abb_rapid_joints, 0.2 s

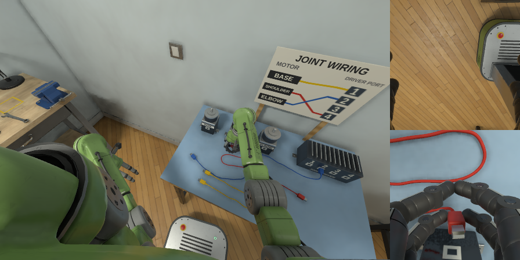R joints -15 5 55 39 45 -124 -30, 541 -69 59, -4 1 -100, 3 100 1, 0, tips 18 -7 145, 18 6 146, -18 15 148, -18 -15 148. L joints 54 -48 77 78 51 -136 88, 254 432 85, 0 0 -100, 0 -100 0, 126, tips 18 74 147, 18 -74 147, -18 -74 147, -18 74 147. Torso joints 788. Base. Camera 104 21 776, 57 16 -81, 26 -96 0
T_ROB_R: MoveAbsJ [-15.0,5.1,54.6,38.5,44.5,-124.5,-29.7], vmax, fine, tool0;
T_ROB_R: g_MoveTo 0.0;
T_ROB_R: Set_thumb [18.4,-6.7,145.4];
T_ROB_R: Set_index [18.4,6.3,146.1];
T_ROB_R: Set_middle [-18.4,14.6,147.8];
T_ROB_R: Set_ring [-18.4,-15.3,147.6];
T_ROB_L: MoveAbsJ [53.6,-48.2,77.3,77.9,51.3,-136.3,87.7], vmax, fine, tool0;
T_ROB_L: g_MoveTo 126.1;
T_ROB_L: Set_thumb [18.4,74.0,146.6];
T_ROB_L: Set_index [18.4,-74.1,146.5];
T_ROB_L: Set_middle [-18.4,-74.1,146.5];
T_ROB_L: Set_ring [-18.4,74.1,146.5];
Set_torso [788.0];
Set_base [0.0,0.0,0.0];

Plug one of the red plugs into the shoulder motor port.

T_ROB_R: MoveAbsJ [-15.9,4.6,54.6,39.1,46.0,-127.9,-39.2], vmax, fine, tool0;
T_ROB_R: g_MoveTo 6.8;
T_ROB_R: Set_thumb [18.4,-13.8,145.9];
T_ROB_R: Set_index [18.4,13.3,146.6];
T_ROB_R: Set_middle [-18.4,11.6,146.3];
T_ROB_R: Set_ring [-18.4,-12.3,146.1];
